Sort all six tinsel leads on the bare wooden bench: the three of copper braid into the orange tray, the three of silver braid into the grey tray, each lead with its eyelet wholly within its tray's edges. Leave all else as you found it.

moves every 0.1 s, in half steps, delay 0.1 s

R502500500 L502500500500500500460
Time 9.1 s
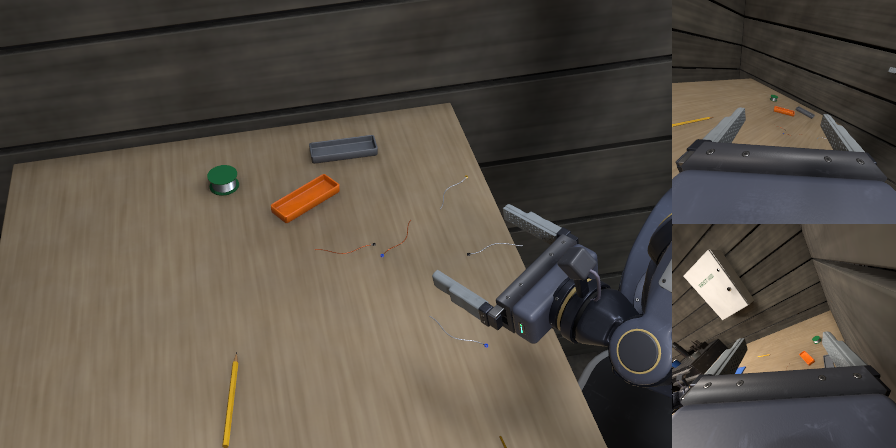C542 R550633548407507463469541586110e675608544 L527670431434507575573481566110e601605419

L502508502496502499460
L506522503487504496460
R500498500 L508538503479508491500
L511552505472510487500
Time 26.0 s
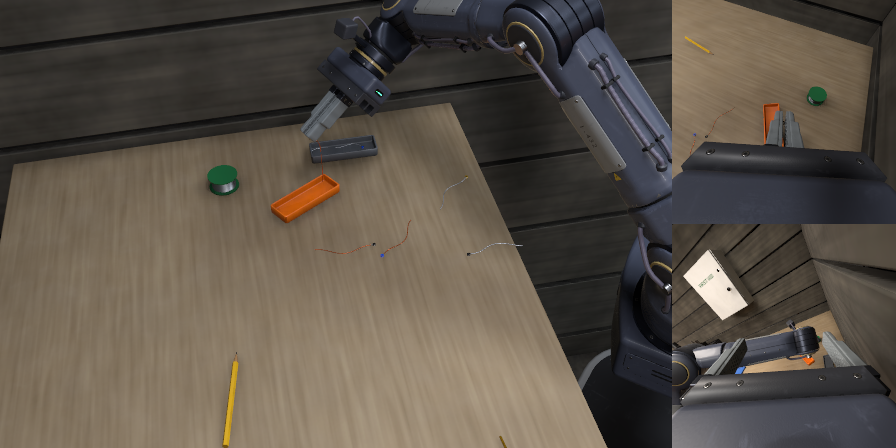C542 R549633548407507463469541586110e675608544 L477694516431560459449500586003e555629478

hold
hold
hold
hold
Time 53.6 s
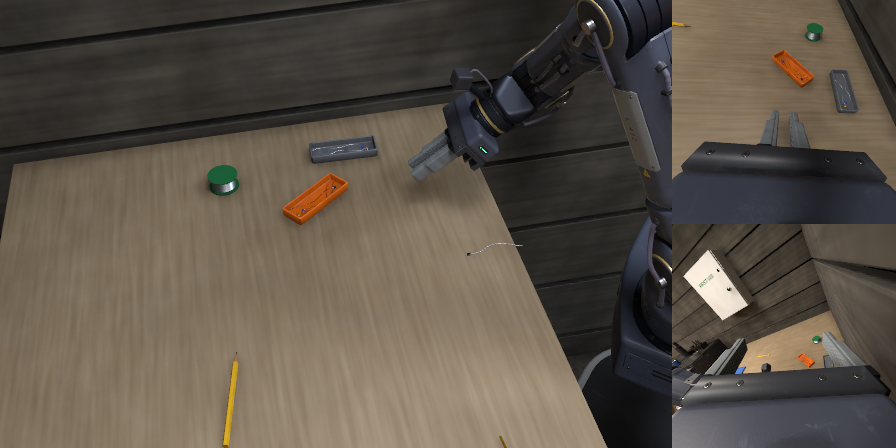C542 R549633548407507463469541586110e675608544 L518706505424564494491500600014e569611457

L555502396499474496500
L553502398499474494500
L550506405501474494500
L544510422501478496500
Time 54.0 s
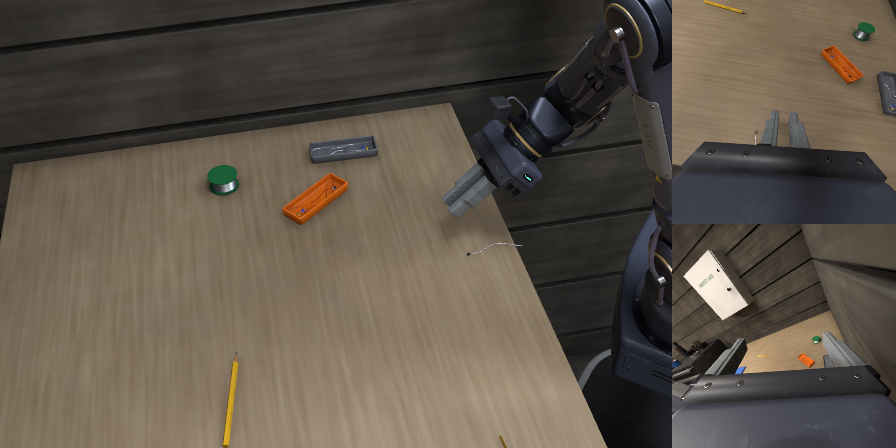C542 R549633548407507463469541586110e675608544 L529707484428567480474500596014e573608447

L528524448500486498500
L511534476500494498500
L499534492
L496526499
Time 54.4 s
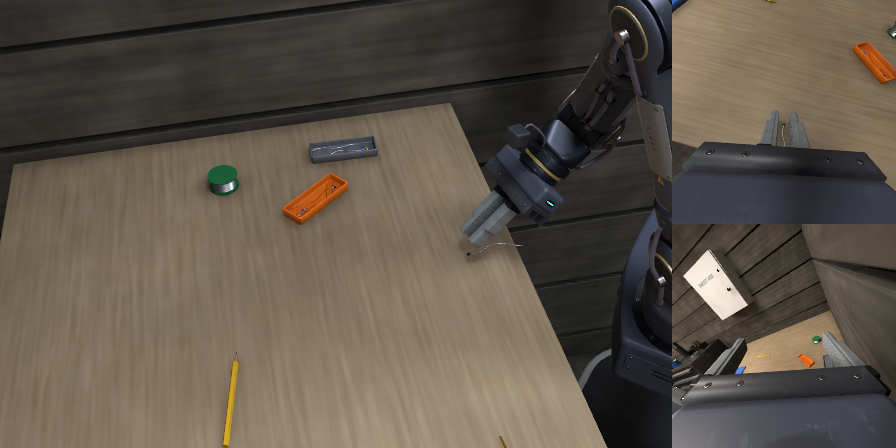C542 R549633548407507463469541586110e675608544 L534712475431568475466500594014e574607445

L498518498
L498510498
L500504498
hold
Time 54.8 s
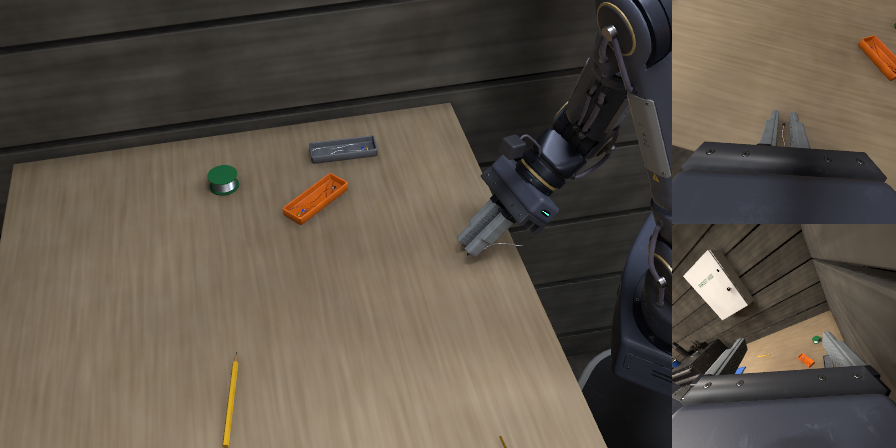C542 R549633548407507463469541586110e675608544 L533716475431568475465500594014e572608449

hold
hold
L500510500e502502518
L498518500500500500486
L500514500
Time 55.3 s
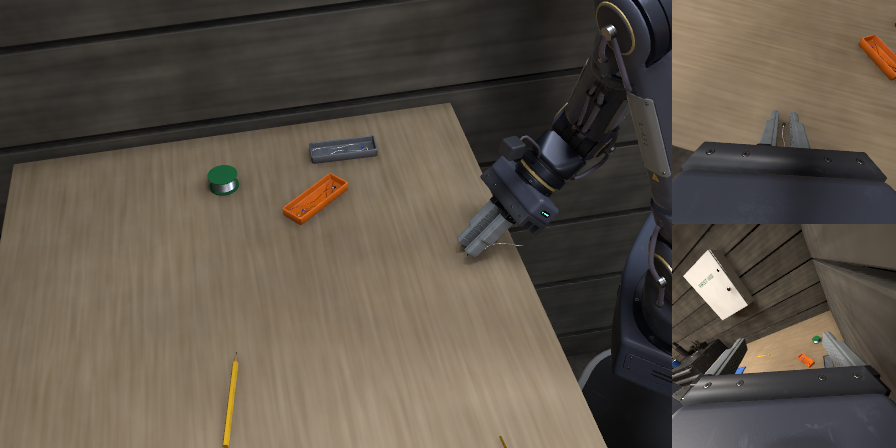C542 R549633548407507463469541586110e675608544 L533717475432568475465500594014e572609451

hold
L502500498
hold
hold
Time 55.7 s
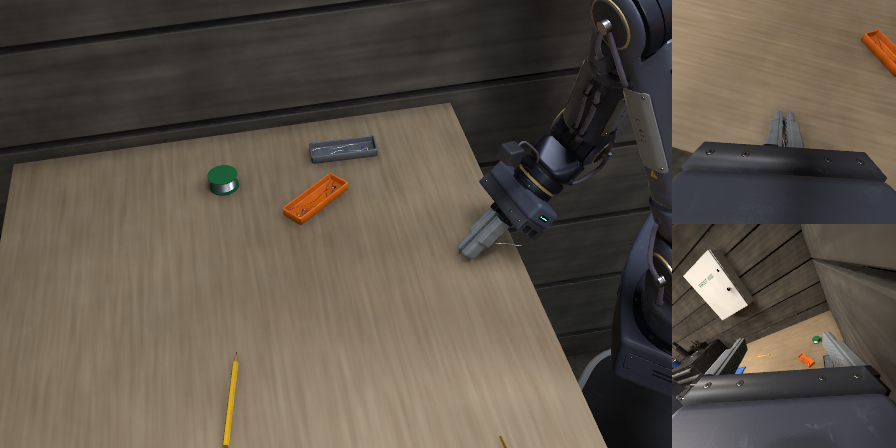C542 R549633548407507463469541586110e675608544 L533718475432568475465500594003e572609453

L500496498
L500476498
L500448500
L502422500
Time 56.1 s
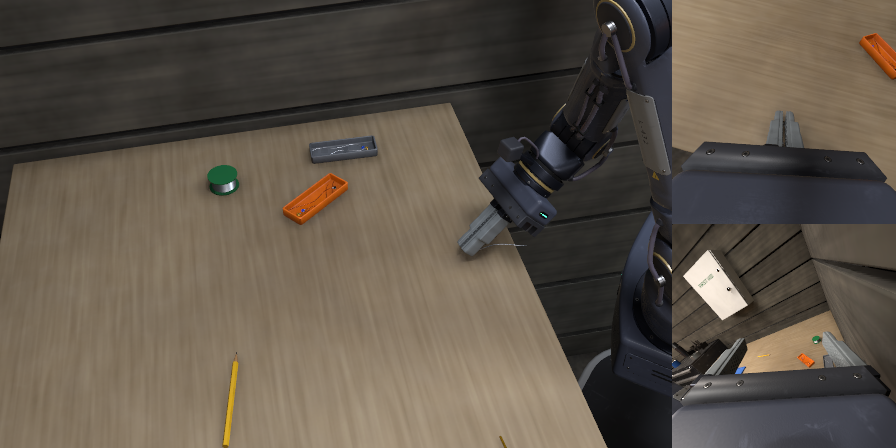C542 R549633548407507463469541586110e675608544 L532715475432568475465500594003e572609451

L500404502
L492402515498504502500
L482412535498510502500
L468440563499520504500
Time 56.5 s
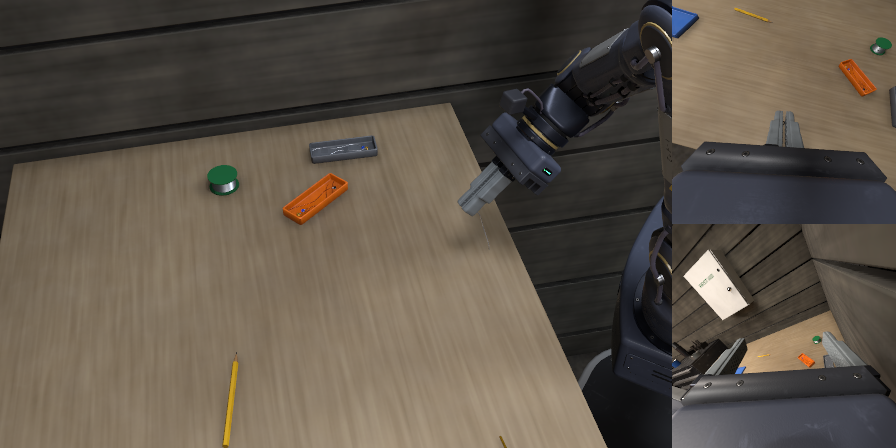C542 R549633548407507463469541586110e675608544 L531696477431568476468500595003e578606433

L453470587499528504500
L444490600499532506500
L446498600501532506500
L448500599501534506500
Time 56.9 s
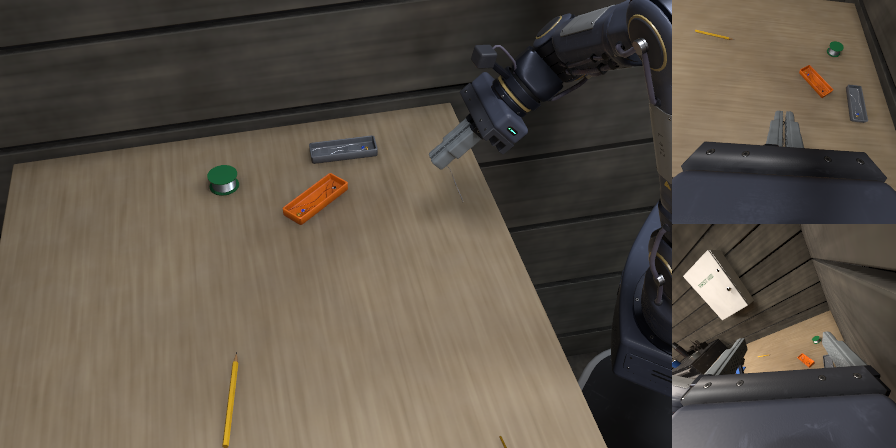C542 R549633548407507463469541586110e675608544 L521690496426566489486501599003e577606438

L446500600501534506500
L448500599501534506500
L447500602503534506500
L448500599503532506500
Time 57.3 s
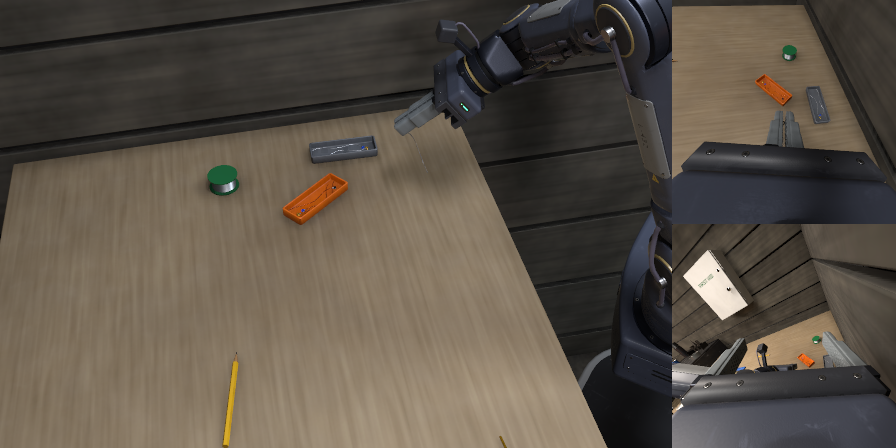C542 R549633548407507464469541586110e675608544 L510690517423563507510501600003e572609449

L448500599503532506500
L455500588503530506500
L461502576503526506500
L472508552502520504500
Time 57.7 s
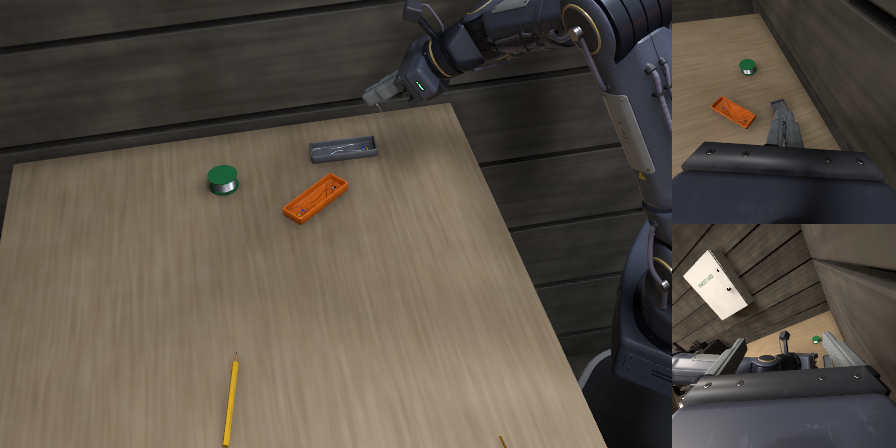C542 R549633548407507464469541586110e675608544 L500690536424560524530501595003e566613458

L484514534502514502500
L494516515
L499514504
hold
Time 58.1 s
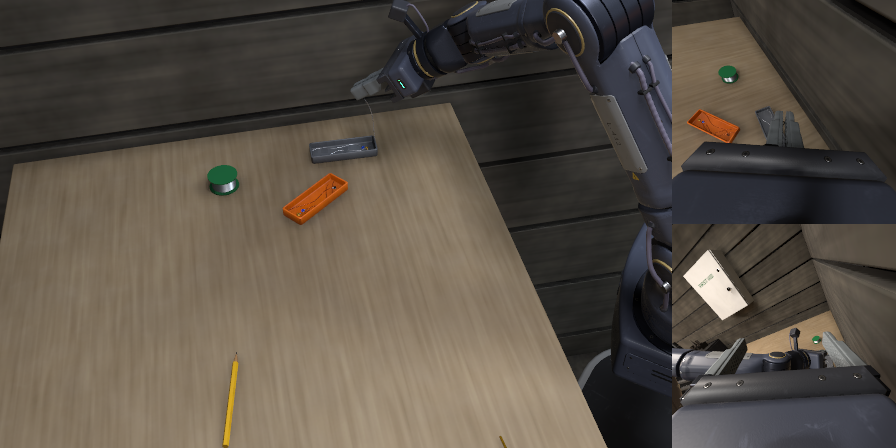C542 R549633548407507463469541586110e675608544 L496693543425559531538500592003e562616462

hold
hold
hold
hold
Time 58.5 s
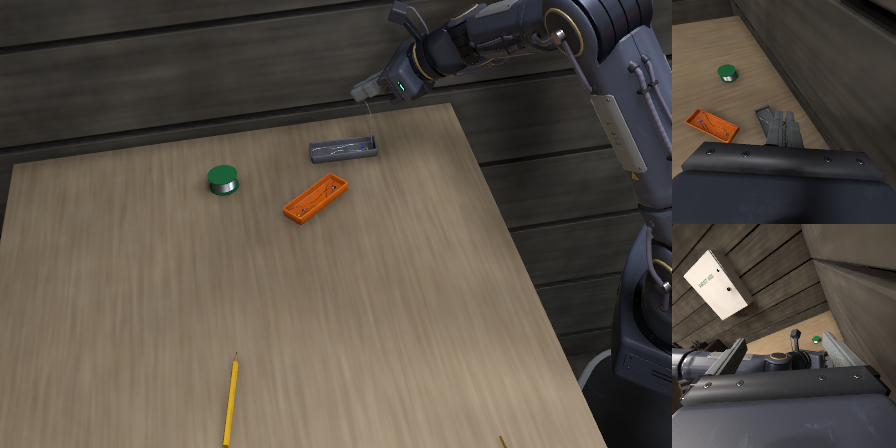C542 R549633548407507463469541586110e675608544 L496694543425559531538500592003e562616463

hold
hold
hold
hold
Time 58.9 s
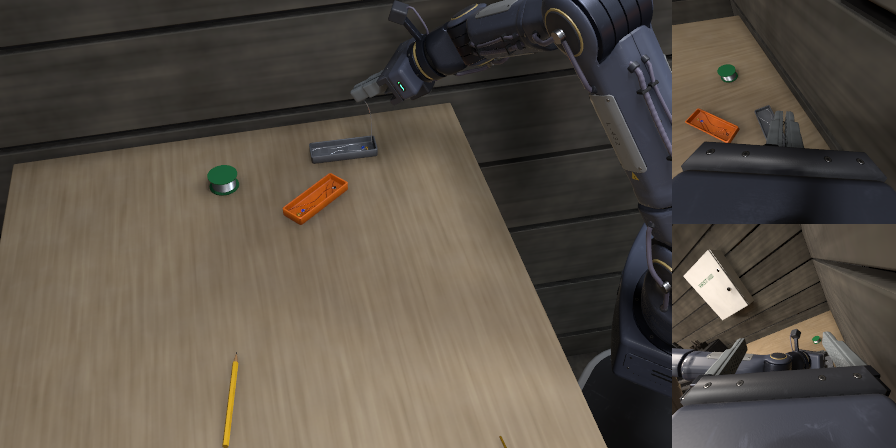C542 R549633548407507463469541586110e675608544 L496694543425559531538500592003e562616463

hold
hold
hold
hold
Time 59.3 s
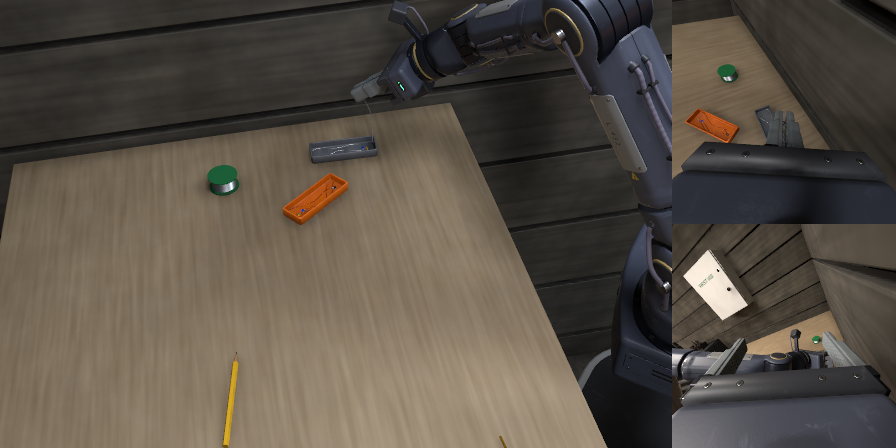C542 R549633548407507463469541586110e675608544 L496694543425559531538500592003e562616463

hold
hold
hold
L496518499
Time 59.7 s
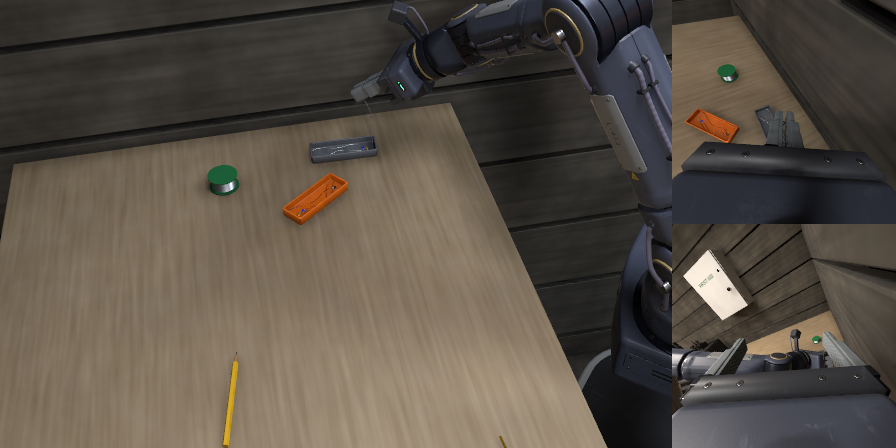C542 R549633548407507463469541586110e675608544 L496694543425559531538500592003e562616463

L487538496
L466546488
L445540483
L435534480
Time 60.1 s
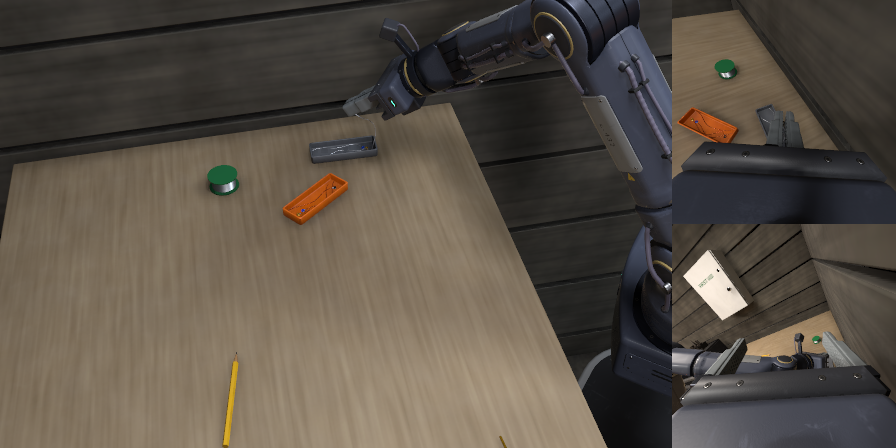C542 R549633548407507463469541586110e675608544 L491701541425559530538500593003e560619466

L435534480
L456540484
L476548489
L498544496
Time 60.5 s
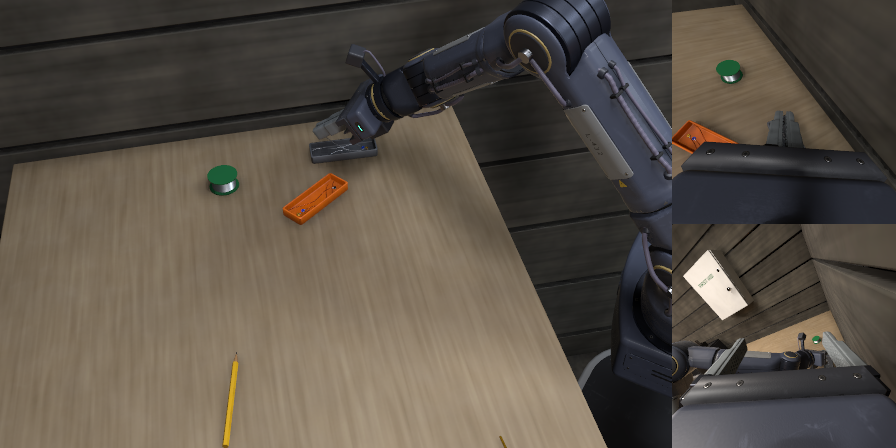C542 R549633548407507463469541586110e675608544 L480710538425559531538500592003e553624467

L508530499
L510516499
hold
hold
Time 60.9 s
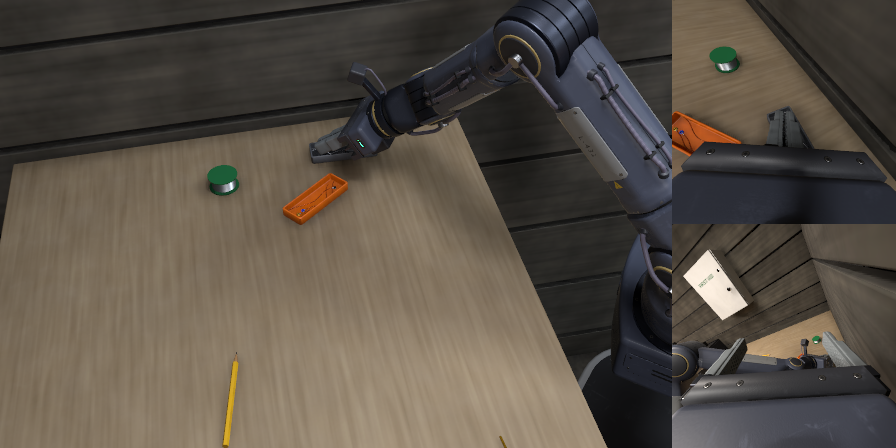C542 R549633548407507463469541586110e675608544 L480716538425559531538500592003e551627470

hold
L502498500500500500510
L502498500500500500505
L502490500
L502476498
L504458499
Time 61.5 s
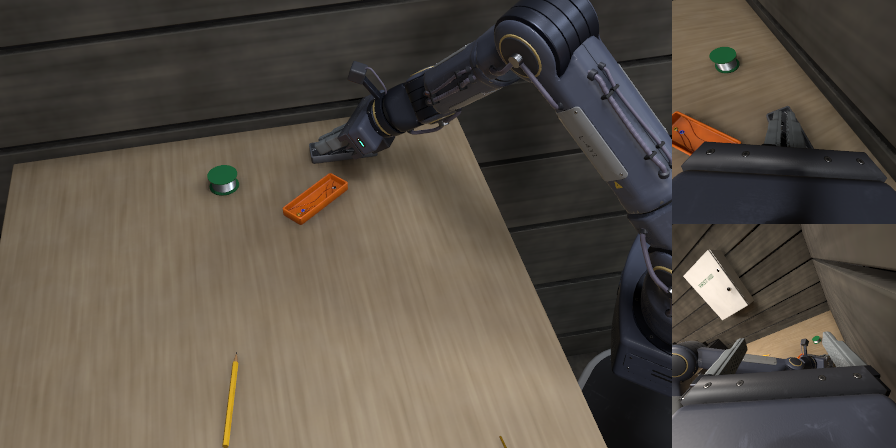C542 R549633548407507463469541586110e675608544 L481715538425559531538500592006e551627470

L510446499
L527436503500500500540
L547432504500500500540
L559434506500500500540
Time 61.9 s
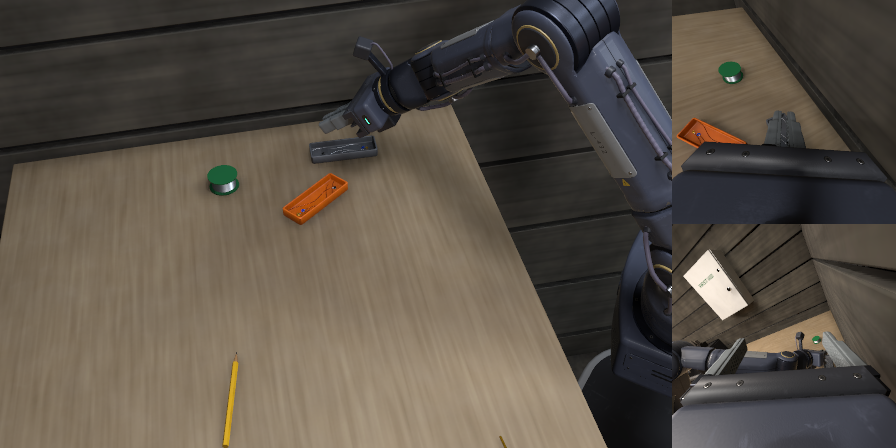C542 R549633548407507463469541586110e675608544 L484703539425559531538500592006e555622466

L559446505500500500540
L551454506500500500538
L539466505
L525478503
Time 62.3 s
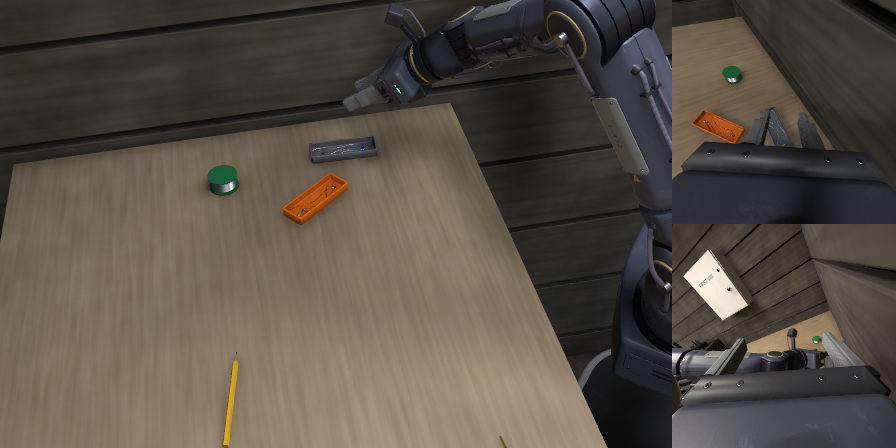C542 R549633548407507463469541586110e675608544 L496692540426559531538500592048e562615460

L512488498
hold
hold
hold
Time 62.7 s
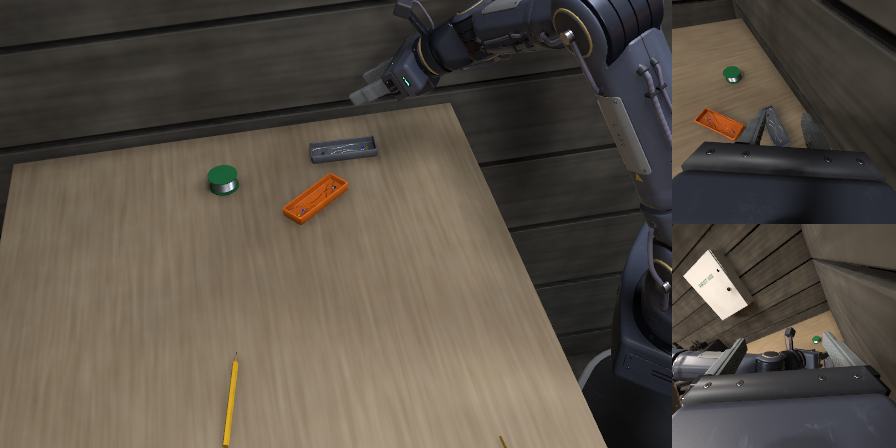C542 R549633548407507463469541586110e675608544 L498690540426559531538500592050e564614459

hold
hold
hold
hold
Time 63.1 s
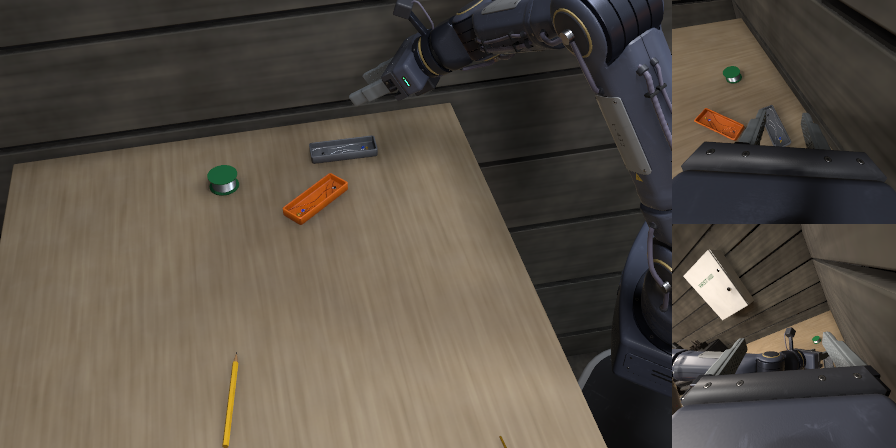C542 R549633548407507463469541586110e675608544 L498690540426559531538500592050e564614459

hold
hold
hold
hold
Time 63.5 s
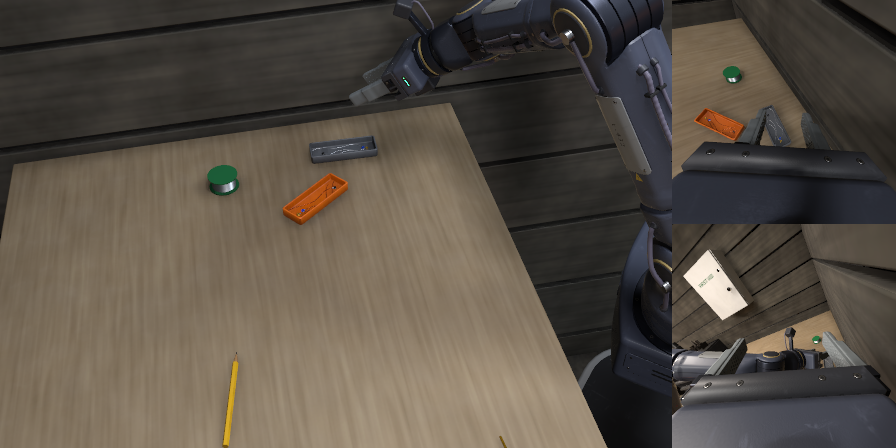C542 R549633548407507463469541586110e675608544 L498690540426559531538500592050e564614459

done
